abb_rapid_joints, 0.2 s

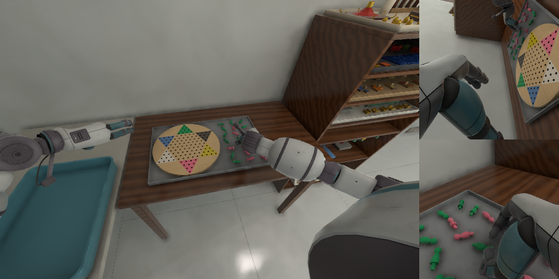R joints 27 55 -24 111 4 -76 127, 665 -479 26, 53 11 -84, 20 -98 0, 8, tips 24 38 133, 26 79 135, 9 54 93. L joints 63 52 -42 115 79 -40 -66, 730 112 266, 72 -23 -66, 11 97 -22, 119, tips 21 14 152, 30 -130 154, 6 -130 154. Torso joints 480. Base. Camera 188 -36 683, 62 -30 -72, -44 -90 0
T_ROB_R: MoveAbsJ [27.2,54.6,-23.8,111.0,3.8,-76.4,127.4], vmax, fine, tool0;
T_ROB_R: g_MoveTo 8.4;
T_ROB_R: Set_thumb [24.1,37.7,133.1];
T_ROB_R: Set_index [26.4,78.6,135.3];
T_ROB_R: Set_middle [8.7,54.4,92.9];
T_ROB_L: MoveAbsJ [62.9,51.5,-42.3,114.8,78.9,-39.7,-66.0], vmax, fine, tool0;
T_ROB_L: g_MoveTo 119.0;
T_ROB_L: Set_thumb [21.4,13.6,151.9];
T_ROB_L: Set_index [29.9,-129.7,153.6];
T_ROB_L: Set_middle [5.8,-130.2,154.5];
Set_torso [480.2];
Set_base [0.0,0.0,0.0];

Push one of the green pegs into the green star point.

T_ROB_R: MoveAbsJ [27.2,54.2,-24.8,109.8,2.7,-75.3,128.3], vmax, fine, tool0;
T_ROB_R: g_MoveTo 7.9;
T_ROB_R: Set_thumb [24.0,37.8,133.1];
T_ROB_R: Set_index [26.2,78.1,135.4];
T_ROB_R: Set_middle [8.7,54.4,92.2];
T_ROB_L: MoveAbsJ [62.8,51.6,-42.3,114.9,78.9,-39.6,-66.0], vmax, fine, tool0;
T_ROB_L: Set_thumb [21.4,13.5,151.9];
T_ROB_L: Set_index [29.9,-129.6,153.6];
T_ROB_L: Set_middle [5.8,-130.1,154.5];
Set_base [0.0,-0.1,0.0];
